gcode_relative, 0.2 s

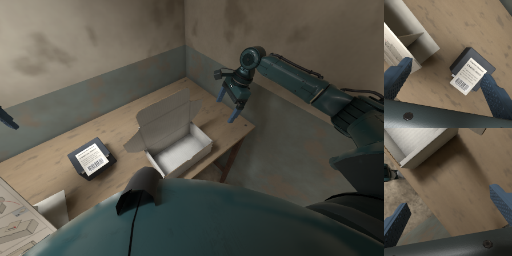R 498 -257 159, -1 27 -96, 100 1 0, 110. L 393 365 311, 16 24 -96, 86 -52 1, 95. Base. Camera 103 -19 591, 61 -16 -78, -25 -97 0

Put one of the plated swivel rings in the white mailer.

T2 G91 G1 X15.7 Y45.6 Z10.2 A-0.5 B0.3 C6.2 S95.3
